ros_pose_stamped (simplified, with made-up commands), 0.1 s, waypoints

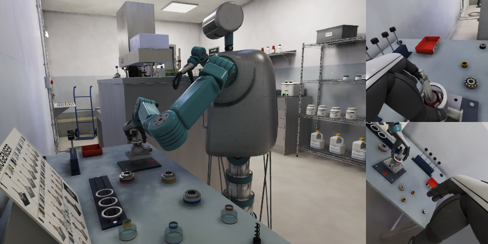R 332 -228 348, 0 0 -100, 70 71 0, 96, tips 15 -12 123, 21 106 124, 4 106 125. L 445 157 122, 0 -46 -89, -100 0 0, 35, tips 15 -12 124, 15 -78 126, 6 -45 63. Base. Camera -109 1109 393, 32 -93 -18, -95 -32 -3
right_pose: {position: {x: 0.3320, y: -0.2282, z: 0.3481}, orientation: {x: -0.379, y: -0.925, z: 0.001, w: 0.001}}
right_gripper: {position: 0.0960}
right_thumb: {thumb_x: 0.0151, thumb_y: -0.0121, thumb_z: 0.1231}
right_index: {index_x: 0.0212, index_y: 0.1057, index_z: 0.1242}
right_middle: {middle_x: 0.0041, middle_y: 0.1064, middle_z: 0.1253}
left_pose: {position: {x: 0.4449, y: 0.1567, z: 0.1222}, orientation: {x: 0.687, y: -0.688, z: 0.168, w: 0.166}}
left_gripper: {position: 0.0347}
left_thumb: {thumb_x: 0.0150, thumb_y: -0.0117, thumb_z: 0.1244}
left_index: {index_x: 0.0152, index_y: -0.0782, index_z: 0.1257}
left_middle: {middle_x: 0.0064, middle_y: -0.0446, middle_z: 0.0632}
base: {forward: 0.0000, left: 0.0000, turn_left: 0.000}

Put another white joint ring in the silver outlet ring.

right_pose: {position: {x: 0.3316, y: -0.2292, z: 0.3483}, orientation: {x: -0.379, y: -0.925, z: 0.001, w: 0.002}}
right_thumb: {thumb_x: 0.0150, thumb_y: -0.0120, thumb_z: 0.1231}
right_index: {index_x: 0.0212, index_y: 0.1056, index_z: 0.1243}
right_middle: {middle_x: 0.0040, middle_y: 0.1063, middle_z: 0.1253}
left_pose: {position: {x: 0.4453, y: 0.1556, z: 0.0967}, orientation: {x: 0.688, y: -0.686, z: 0.166, w: 0.169}}
left_gripper: {position: 0.0196}
left_thumb: {thumb_x: 0.0154, thumb_y: -0.0232, thumb_z: 0.1235}
left_index: {index_x: 0.0162, index_y: -0.0665, index_z: 0.1244}
left_middle: {middle_x: 0.0064, middle_y: -0.0447, middle_z: 0.0632}
base: {forward: 0.0000, left: -0.0003, turn_left: 0.000}
